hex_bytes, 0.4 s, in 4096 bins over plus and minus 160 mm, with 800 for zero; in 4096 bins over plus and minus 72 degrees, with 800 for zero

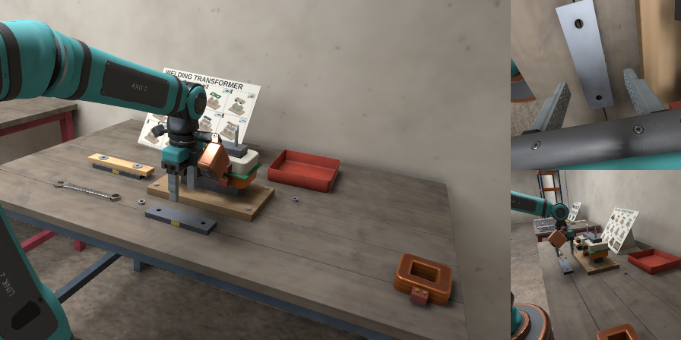R -143 436 865, 0 100 0, 38 0 93, 68. Camera 520, 3 39 92, 100 -8 0

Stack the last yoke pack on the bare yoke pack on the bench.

800A3A4297FE7FE7F3626
